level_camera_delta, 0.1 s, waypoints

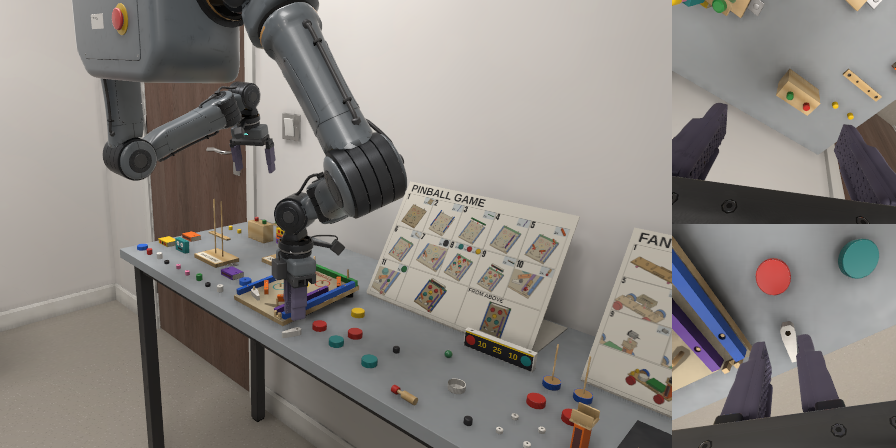R -69 482 1003, 0 100 0, 47 0 -88, 25. L -225 284 1528, 11 97 20, -94 3 33, 94. Base. Camera 536, 1 28 96, 100 -3 0

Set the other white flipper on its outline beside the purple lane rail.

R503507496500495500500 L500500500500501500500 B500500500
